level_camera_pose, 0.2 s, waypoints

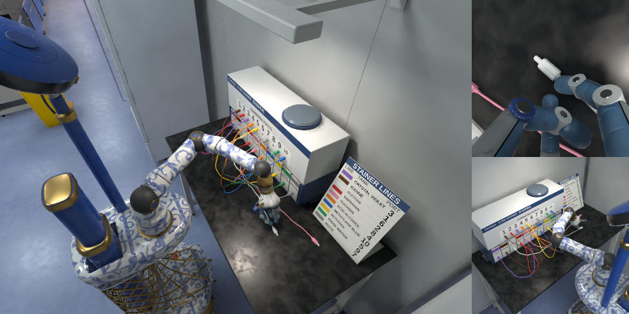R 132 1013 613, 21 87 -46, -35 50 79, 21, tips 0 28 102, 12 7 147, -12 7 146. Base. Camera 1892, -2 70 71, 100 3 0
R533753403521587454465550579021t500500500i500500500m500500500 B500500500

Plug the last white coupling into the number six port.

R533755403520587454466550580021t500500499
